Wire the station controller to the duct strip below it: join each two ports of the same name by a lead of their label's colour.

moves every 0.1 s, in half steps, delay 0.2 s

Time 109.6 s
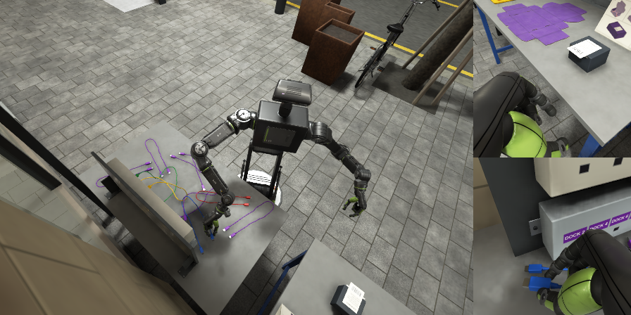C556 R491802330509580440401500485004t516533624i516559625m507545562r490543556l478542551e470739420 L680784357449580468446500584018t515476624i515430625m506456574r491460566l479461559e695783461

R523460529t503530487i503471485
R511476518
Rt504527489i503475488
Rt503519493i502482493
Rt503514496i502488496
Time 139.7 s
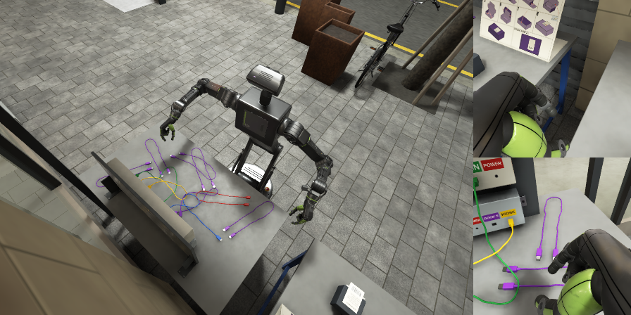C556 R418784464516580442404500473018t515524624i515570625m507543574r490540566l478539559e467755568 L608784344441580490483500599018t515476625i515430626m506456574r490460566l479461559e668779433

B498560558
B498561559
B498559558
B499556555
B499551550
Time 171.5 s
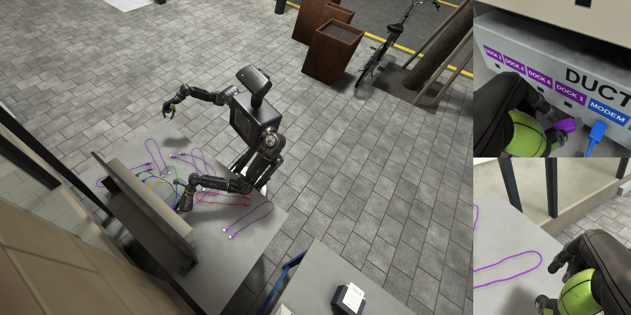C556 R404783522491580440401500514018t515524624i515570625m506543574r490540566l478539559e491787577 L438812362442580487479500598003t517467624i516442626m507455563r490457555l478458551e536790396

L516496500500484500500
L531496500500468500500
L535494501499460498500
L535494499499460498500
L534496495501460498500
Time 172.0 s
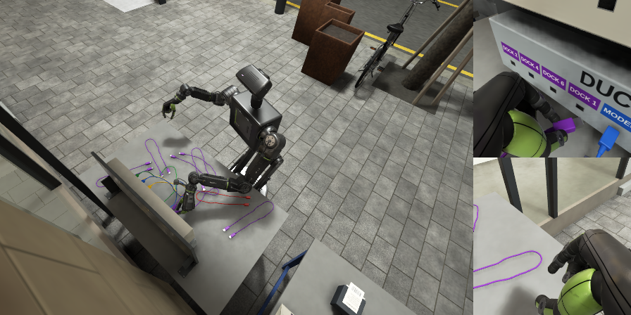C556 R404783522491580440401500514018t515524624i515570625m506543574r490540566l478539559e491787577 L443812362445580476461500592003t517467624i516442626m507455563r490457555l478458551e534791399

L533498491501460498500
L527498486501460498500
L521502480499462498500
L507506473499468498500
L495506472502476499500
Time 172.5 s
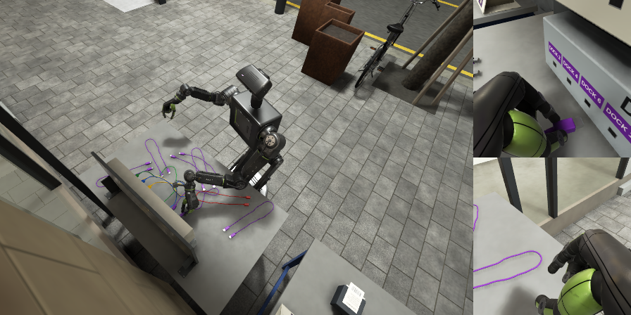C556 R404783522491580440401500514018t515524624i515570625m506543574r490540566l478539559e491787577 L451812358458581459430501572003t517467624i516442626m507455563r490457555l478458551e527789404

L495502483502486499500
L500500494
hold
hold
hold
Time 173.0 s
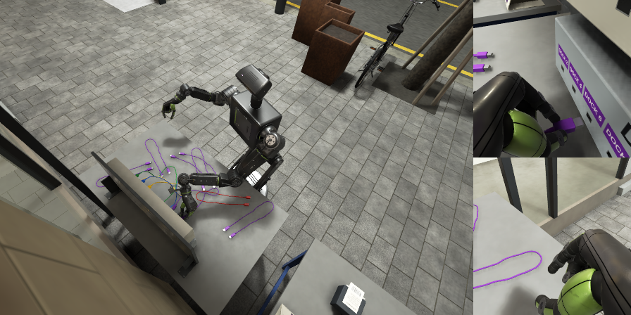C556 R404783522491580440401500514018t515524624i515570625m506543574r490540566l478539559e491787577 L450813354464582455422500563003t517467624i516442626m507455563r490457555l478458551e521784405

L501498496500496500500
L500500492499494498500
L497498490e487482491
L495498491500498500500e490482486
hold
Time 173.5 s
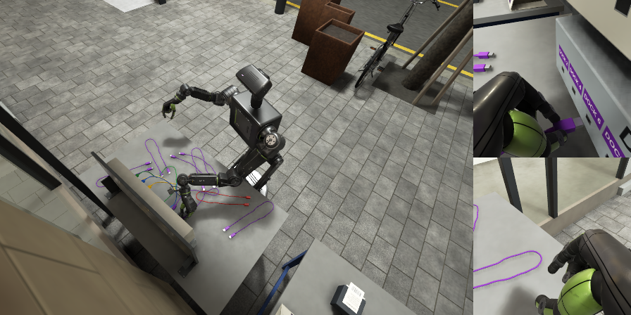C556 R404783522491580440401500514018t515524624i515570625m506543574r490540566l478539559e491787577 L449814353466582454421501561003t517467624i516442626m507455563r490457555l478458551e520782404

L501498498
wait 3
L501498498
L501498496499500498500
L498498494
L496498495
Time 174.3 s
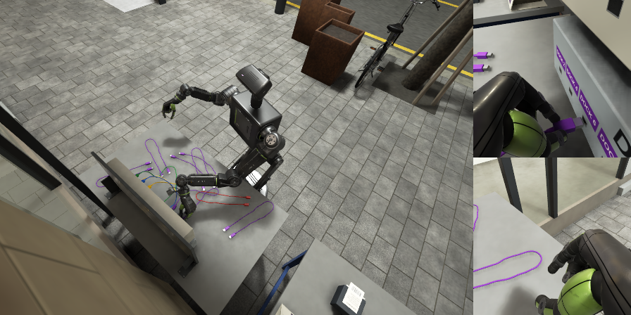C556 R404783522491580440401500514018t515524624i515570625m506543574r490540566l478539559e491787577 L449814352466582454420501560003t517467624i516442626m507455563r490457555l478458551e519781403

L496496493
L495496491501500502500e493486491
L491498490501500504500e493484489
L491500488504500505500e493484489
L489500489504500507500
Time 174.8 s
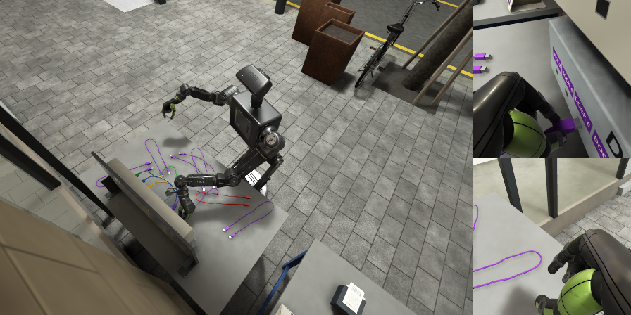C556 R404783522491580440401499514018t515524624i515570625m506543574r490540566l478539559e491787577 L447813350467582454420501560003t515467624i516442626m507455563r490457555l478458551e517778401

L489498489504502507500
L492500492
hold
Lt507469487
hold
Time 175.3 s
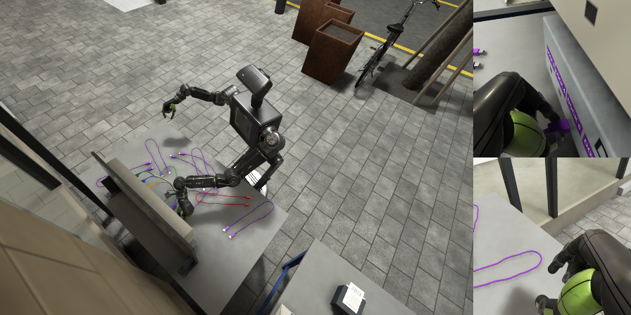C556 R404783522491580440401499514018t515524624i515570625m506543574r490540566l478539559e491787577 L446814348464582456420497560002t513466624i516442626m507455563r490457555l478458551e516776400

hold
hold
hold
hold
L497498497
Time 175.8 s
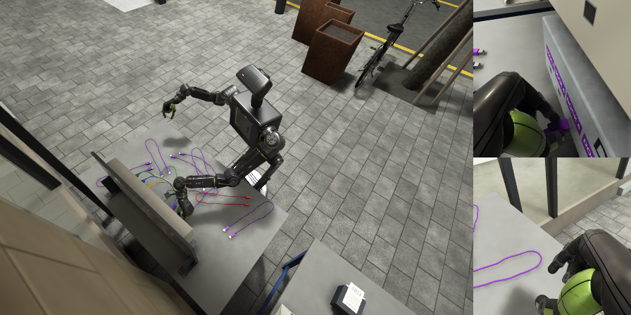C556 R404783522491580440401499514018t515524624i515570625m506543574r490540566l478539559e491787577 L445814348464582456420497560002t514466624i516442626m507455563r490457555l478458551e516776400

Lt507469486
hold
hold
hold
hold
L501498498t504476491i505526489
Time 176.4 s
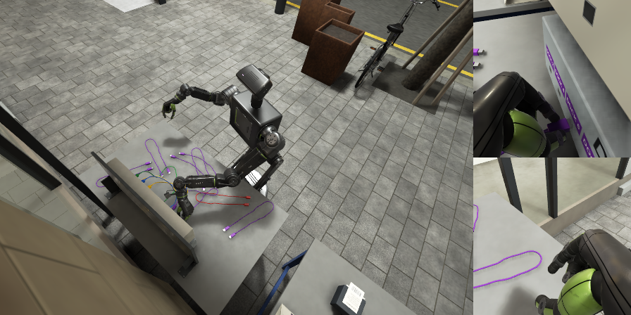C556 R404783522491580440401499514018t515524624i515570625m506543574r490540566l478539559e491787577 L445814348464582456420497560003t516466624i516442626m507455563r490457555l478458551e516776400

L504498499t501492498i501509498
L504498499t500501500i500499500
L504500499498500501500t500503500i500497500
L507502504491502505500t501505499i500495499
L511502511486502510500t500505500i499493499m500501505r500502504l500502504
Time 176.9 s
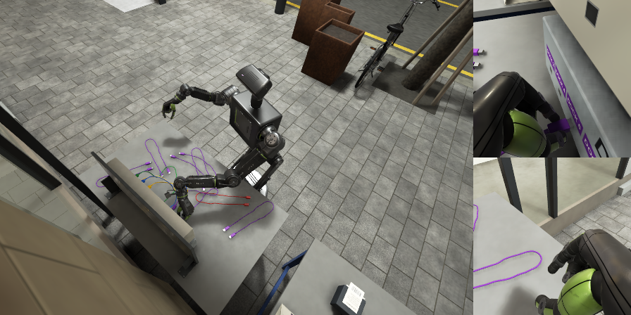C556 R404783522491580440401500514018t515524624i515570625m506543574r490540566l478539559e491787577 L446814348463582456420497561006t515469625i515440627m507455563r490457555l478458551e517777400

L514502515482502511500t499503500i499496499m500501504l500501503
L514504515480502512500t499500500m500501508r500502507l501502506
L514506513478504512500i500501500l500501503
L512504513480504512500t500498500r500500502l500500502
Lm500500502r500500502l500500502
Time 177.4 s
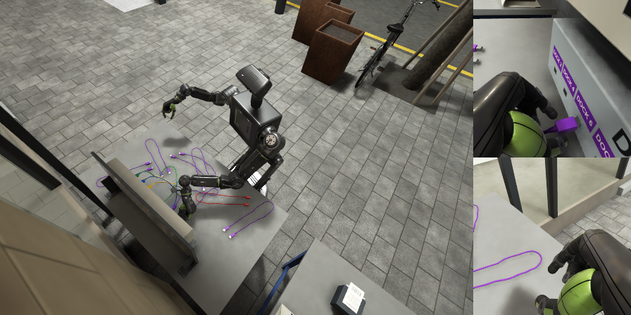C556 R404783522491580440401500514018t515524624i515570625m506543574r490540566l478539559e491787577 L448815352454570445422499563011t515472624i515434626m507457570r490459562l479461556e525785401

L505498503497500503500i500501500m499500502r500501503
L504498499
Lt500495500i501506500m500500502l501500502
Lr500500501
Lt500495500i501507500
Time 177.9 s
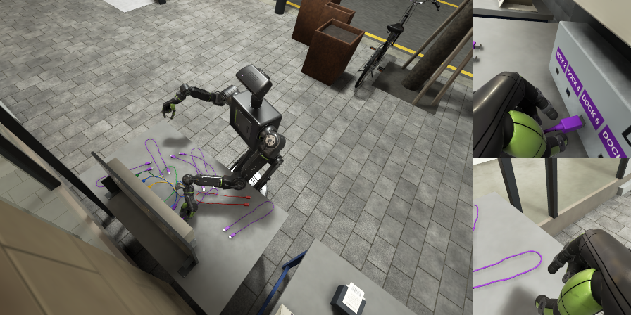C556 R404783522491580440401500514018t515524624i515570625m506543574r490540566l478539559e491787577 L449815353452565442423500564008t515470624i515436626m506457573r490460565l478461558e527788402

L501498498t499496500i500505500
Lt500498500i500502500
Lt501490497i502511496m500500499r500500499l500500499
Lt503481492i504520491m500500497r500500497l500500497
Lt501487496i502514495
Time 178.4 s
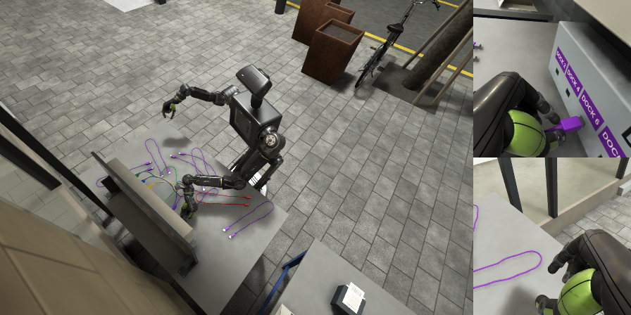C556 R404783522491580440401500514018t515524624i515570625m506543574r490540566l478539559e491787577 L449815352452566442423500564000t515464624i516443626m507457574r490460566l479461559e527787402

L499496498t501488496i501513495m500500497r500500497
L495496495t500488496i500513495m500500497r500500497l501499498
L494498493t501487495m500500497l501499498
L489498491t502486495i503514495m500500497r500500497l501499498
L484498488t502485495i503515494m500500497r500500497l500500498
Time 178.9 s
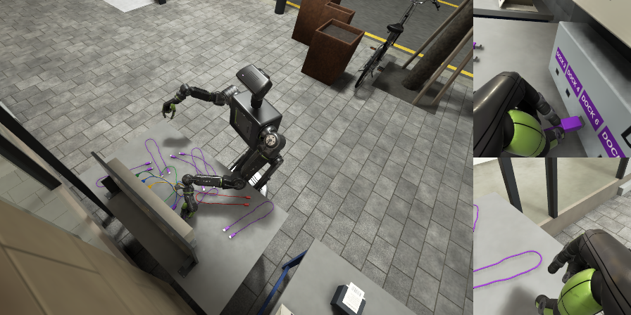C556 R404783522491580440401499514018t515524624i515570625m506543574r490540566l478539559e491787577 L449815352452566442423500563000t515462624i516446625m507457569r490460561l479460555e526787402

L482498486t502484494i503516493m500500497l500500498
L477498485m500500497r500499497l500500498
L480498489t501486495i501516494l500499498
Lt501488495i501515494m500499498
Lt501488496r499499499
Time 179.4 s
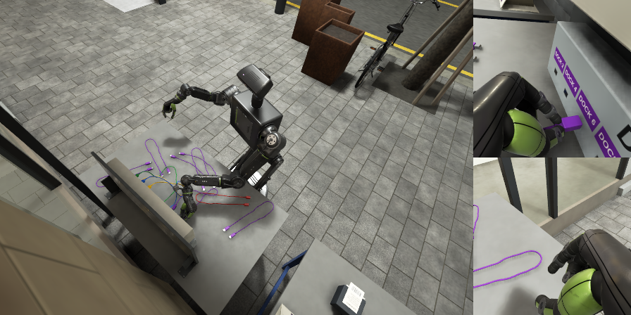C556 R405783522491579440401499514018t515524624i515570625m506543574r490540566l478539559e491787577 L448815352454566441422501562000t516460623i518445625m507457565r491460558l479459552e524785402

Lt501494498i502511496r499498499
L487500491t501497499i501508497m500499500r499499500
L494498493t500502500i500503499m500500502r500500502l500500501
L503498497t501511501i500494500m500501507r500501504l500501503
L504498499t500516501i499488500m499501509r500501508l500501505
L504494499t500514501i499486500r500501506l500501504
